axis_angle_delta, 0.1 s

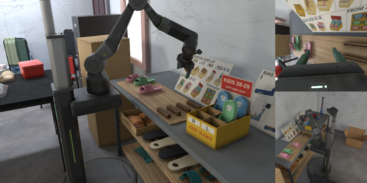R 565 -180 217, 20 56 -80, 17 -83 -53, 78. Base. Camera -251 -1360 621, 37 86 -35, 91 -40 -4

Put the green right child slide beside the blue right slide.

position: 0.0 5.4 -1.0; rotation: 0.02 0.95 0.31 8.0; gripper: 7.9
base: 0.0 0.0 0.0
